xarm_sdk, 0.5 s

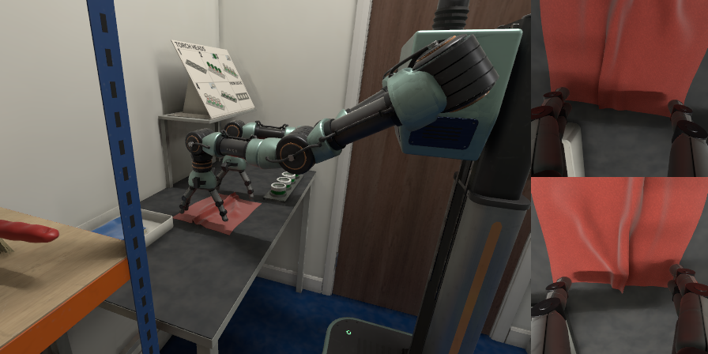R 640 -93 788, 3 3 -100, 100 1 3, 126, tips 0 -75 146, 12 74 146, -12 74 146. L 651 101 788, 2 -2 -100, -100 -1 -2, 126, tips 0 75 146, 12 -74 146, -12 -74 147. Base. Camera 195 818 1216, 31 -89 -34, -94 -34 3
right.set_servo_cartesian([640.1, -93.4, 788.1, 178.3, -1.4, 90.5])
right.set_gripper_position(850)
right.move_thumb(0.0, -74.8, 145.5)
right.move_index(11.5, 73.8, 146.5)
right.move_middle(-11.5, 74.2, 146.4)
left.set_servo_cartesian([651.1, 101.1, 787.8, -178.6, -0.9, -89.2])
left.set_gripper_position(850)
left.move_thumb(0.0, 75.5, 145.6)
left.move_index(11.5, -73.8, 146.4)
left.move_middle(-11.5, -74.2, 146.7)
base.move(0.0, 0.0, 0.0)

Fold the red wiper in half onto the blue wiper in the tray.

right.set_servo_cartesian([645.8, -92.0, 789.4, 173.6, -7.2, 90.4])
right.move_thumb(0.0, -74.9, 145.5)
right.move_index(11.5, 74.2, 146.3)
right.move_middle(-11.5, 73.7, 146.2)
left.set_servo_cartesian([655.5, 104.5, 789.8, -173.3, -4.6, -89.1])
left.move_thumb(0.0, 75.9, 145.2)
left.move_index(11.5, -73.3, 146.5)
left.move_middle(-11.5, -73.6, 146.4)
base.move(-0.1, 0.0, 0.0)
